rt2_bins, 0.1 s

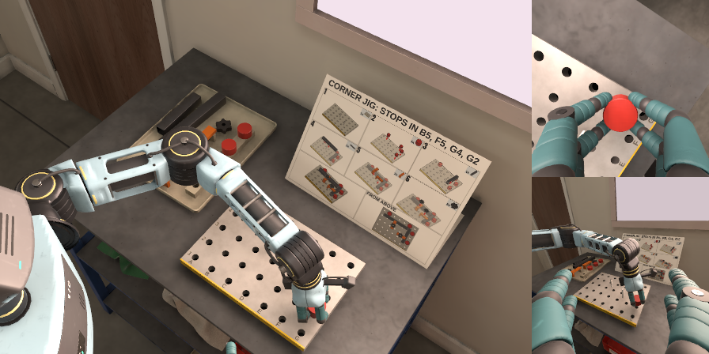R 439 -130 321, 31 94 -15, 95 -32 -2, 112, tips 19 -66 131, 19 66 131, -19 66 131, -19 -66 131. L 566 48 81, 20 -6 -98, -27 -96 0, 18, tips 19 17 130, 19 -17 130, -19 -17 130, -19 17 130. Base. Camera 382 -401 1192, 10 58 -81, 99 -16 0

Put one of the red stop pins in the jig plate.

0 128 128 128 128 128 128 0 128 128 128 128 128 128 128 128 128 128 128 128 128 129 127 128 128 128 248 128 128 128 128 128 128 128 128 128 128 128 128 128 128 128
